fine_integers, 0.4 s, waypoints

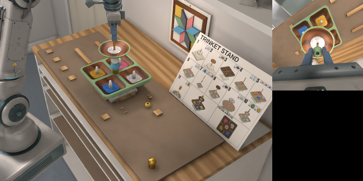R 552 -28 294, 0 1 -100, 65 76 0, 28. Base. Camera -283 -845 995, 58 49 -65, 64 -77 0
55214,-2812,29385,-10908,-29416,-92,2766,0,0,0

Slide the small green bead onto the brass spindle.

55170,-2811,25082,-10908,-29423,-94,1785,12,0,0
